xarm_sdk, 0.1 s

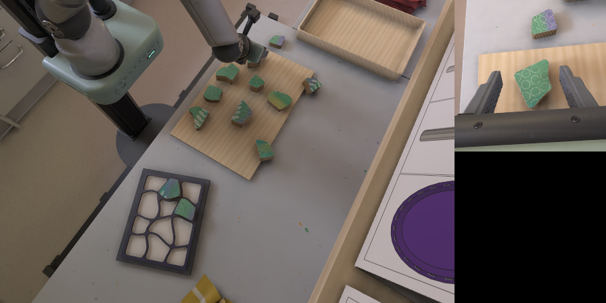R 420 303 79, 0 70 -72, 100 0 0, 68. Camera 673 -229 758, -20 26 -94, 85 53 -3
arm.set_servo_cartesian([420.2, 302.7, 79.3, -179.9, -44.1, 89.8])
arm.set_gripper_position(529)

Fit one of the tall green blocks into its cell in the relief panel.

arm.set_servo_cartesian([420.2, 305.5, 77.5, -180.0, -44.1, 89.7])
